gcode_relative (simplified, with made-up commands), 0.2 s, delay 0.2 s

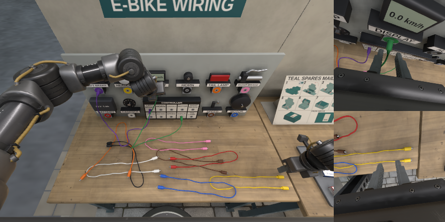R 324 -490 954, 10 1 -99, 10 -99 0, 28. L 637 50 1085, 58 -14 -80, 0 -98 17, 28. Base. Head 0 52. Camera 126 0 1595, 62 0 -78, 0 -100 0

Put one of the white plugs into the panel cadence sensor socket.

T2 G91 G1 X-41.3 Y6.1 Z-29.6 A-0.6 B5.1 C-12.2 S28.3
